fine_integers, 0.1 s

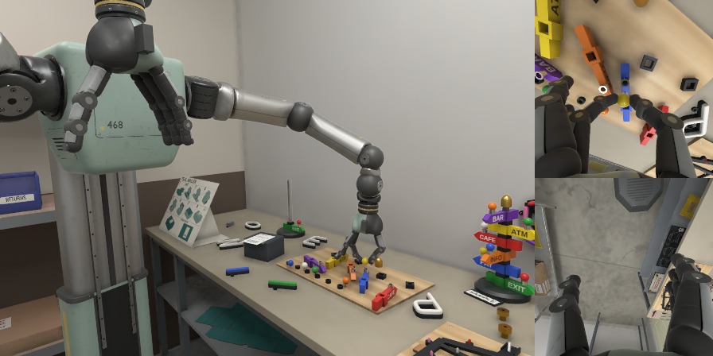R 444 -195 486, 0 0 -100, 0 100 0, 126, tips 0 -75 145, 23 74 147, 0 74 147, -23 74 147. L 452 543 83, -5 -1 -100, 98 17 -5, 14, tips 0 16 144, 23 -77 145, 0 -15 146, -23 -84 143. Base. Camera 880 -448 485, -63 77 -13, 78 63 -4
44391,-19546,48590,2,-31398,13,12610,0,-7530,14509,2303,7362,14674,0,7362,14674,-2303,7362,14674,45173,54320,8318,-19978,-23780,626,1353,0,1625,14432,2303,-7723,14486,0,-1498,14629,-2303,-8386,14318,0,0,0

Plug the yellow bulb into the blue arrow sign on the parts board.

44395,-19532,48588,0,-31408,-1,12610,0,-7528,14510,2303,7360,14675,0,7360,14675,-2303,7360,14675,44948,55295,8017,-19997,-23793,515,0,0,152,13803,2303,-7751,14471,0,925,13498,-2303,-8883,13978,6,2,-3
